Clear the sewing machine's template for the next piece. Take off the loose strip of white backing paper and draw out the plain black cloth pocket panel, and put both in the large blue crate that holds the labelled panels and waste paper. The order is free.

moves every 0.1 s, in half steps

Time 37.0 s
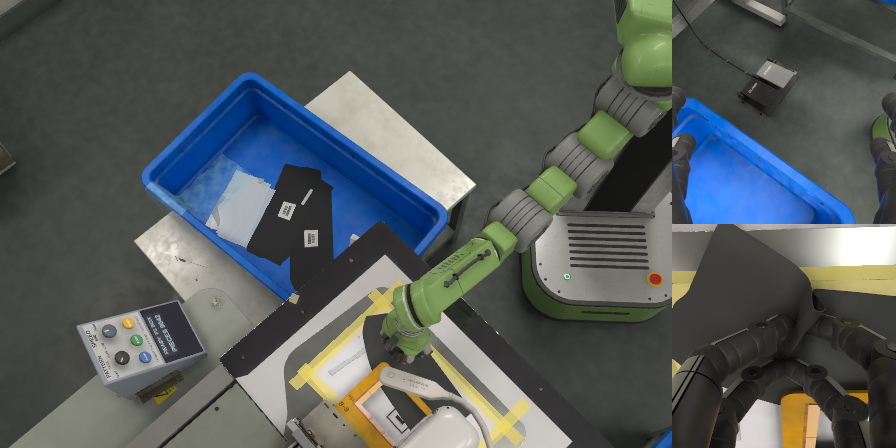C567 R519869339492599494567501426005t518500647i518520646m482506649r482494648e578832392 L668874301427567515525506597126t518574647i518426647m482426647r482574647e723833368

Ri500496500
Ri500496500
Ri500496500
Ri500495500
hold
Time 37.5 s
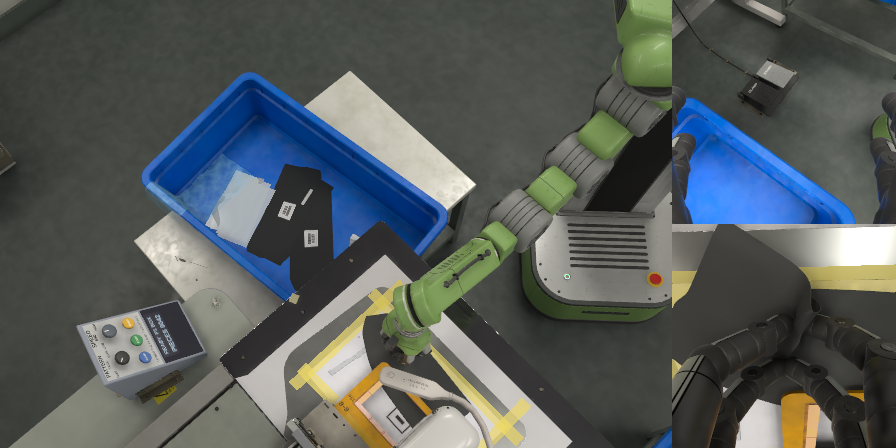C567 R519869339492599494567501426001t518499647i518516647m482506649r482494649e578832392 L668874301427567515525506597126t518574647i518426647m482426647r482574647e723833368

Ri500495500
Ri500495500
Rt500506497i500491497m500486494r500513494
Rt500519488i500472486m500468480r500532480
Rt500530478i500457472m500455463r500545463
Rt500533473i500453465m500451455r500549455
Rt500533474i500454466r500549456
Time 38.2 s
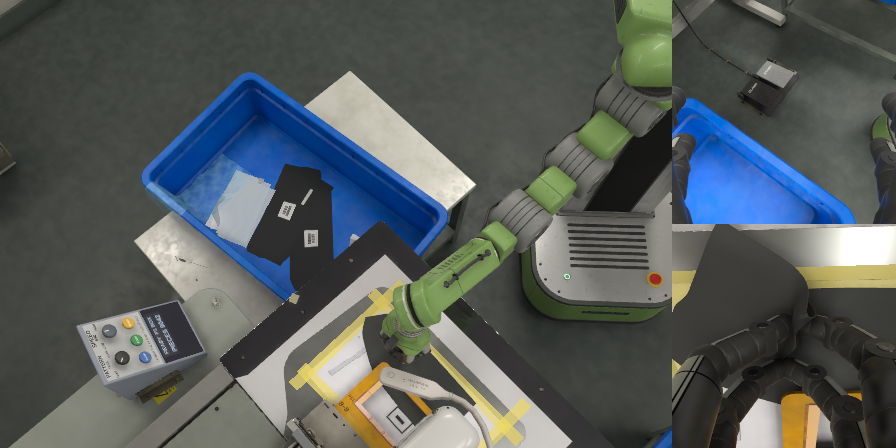C567 R519869339492599494567501426000t518501646i518515646m482504648r482495648e578832392 L668874301427567515525506597126t518574647i518426647m482426647r482574647e723833368

hold
Rr500548457
hold
R503490504499502502500
R503476506494502506500
R505456516489504512500m500452456
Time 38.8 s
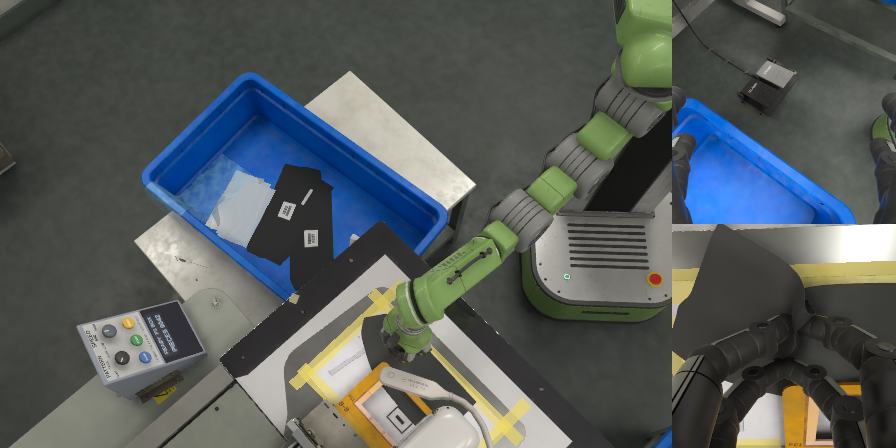C567 R519866340488599492566502425000t518501646i518515646m482504648r482495648e579832393 L668874301427567515525506597126t518574647i518426647m482426647r482574647e723833368

R504436530484508516500
R501424539484510516500
R499424547484508516500
R498434546487508516500
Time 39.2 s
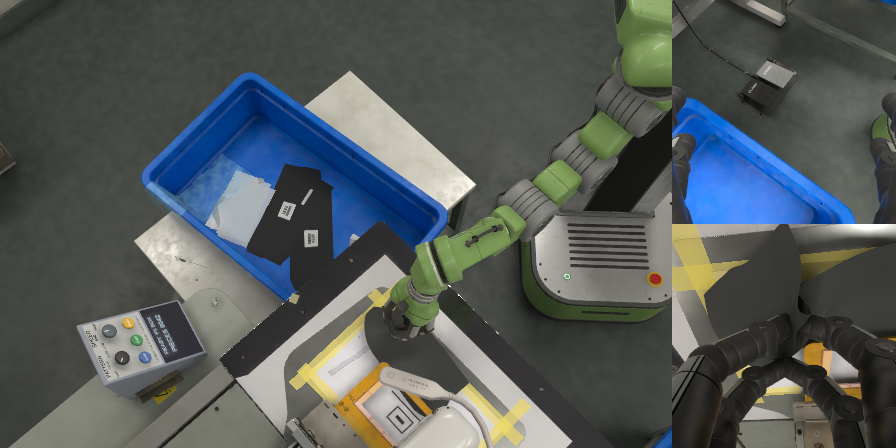C567 R519851347475595481561500421000t518501646i518515646m482504648r482495648e582836400 L668874301427567515525506597126t518574647i518426647m482426647r482574647e723833368

R496444541489508512500
R499462527493504508500
R501480514
hold
